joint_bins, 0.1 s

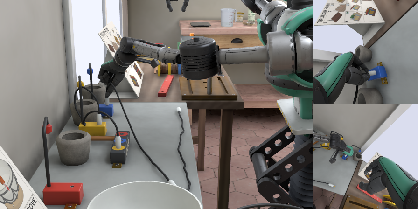R joints 141 74 -91 119 -85 94 -135, 411 -267 1218, 0 0 -100, 100 0 0, 15, tips 15 26 125, 15 69 126, 7 43 74, -10 40 66, -21 39 60. L joints 89 -5 -85 49 66 -47 -16, 646 -157 931, 39 15 -91, -38 93 -1, 0, tips 13 -39 124, 16 -57 126, 6 -44 70, -10 -40 63, -21 -40 57. Torso joints 247. Base. Camera 321 1241 1343, 10 -95 -30, -99 -11 -1

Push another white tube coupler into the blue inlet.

128 128 128 128 128 128 128 40 128 128 128 128 128 128 128 128 128 128 128 128 128 128 128 127 127 128 127 128 129 127 0 128 128 128 128 128 128 128 128 128 128 128 128 128 128 128 128 128 128 128
